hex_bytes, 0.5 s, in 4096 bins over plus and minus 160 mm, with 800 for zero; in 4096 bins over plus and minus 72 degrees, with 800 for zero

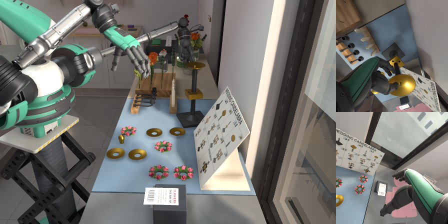R -118 273 808, -1 100 0, 94 1 -34, 96, tips 15 -12 123, 21 106 124, 4 106 125, -13 107 122, -28 104 102. L 133 418 1366, 23 43 -88, 8 -90 -42, 26, tips 15 -26 125, 24 -67 125, 6 -67 125, -10 -41 64, -22 -40 58. Base. Camera 743, 0 46 89, 100 -1 0

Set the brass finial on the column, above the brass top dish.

80080080080080080000080080080080080080080080080080080080080080080081C8266E38037F88138F77FE8687F37FF79B80080078E80080080D80680580D816800800800
